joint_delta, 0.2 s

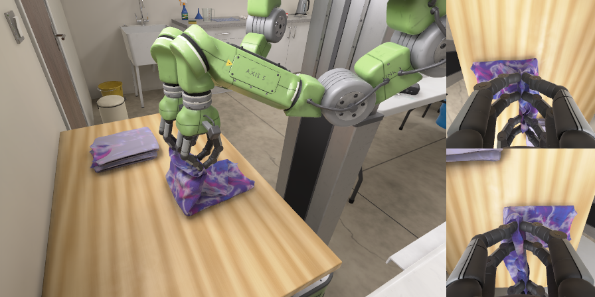R joints -25 -26 56 89 106 164 -50, 379 -60 138, 1 0 -100, -100 -2 -1, 0, tips 18 -9 144, 18 6 142, -18 9 143, -18 -8 143. L joints -25 -43 83 73 59 -147 -94, 369 61 158, 0 0 -100, 100 2 0, 0, tips 18 8 144, 18 -7 143, -18 -7 143, -18 9 144. Torso joints 769. Base. Camera 525 508 518, -36 -74 -57, -90 43 1

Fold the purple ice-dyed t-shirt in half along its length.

R490478485534504496514500t500521488i500474484m500470482r500529482 L483465491535489515505500t500478488i500530481m500530481r500469481 B500500500
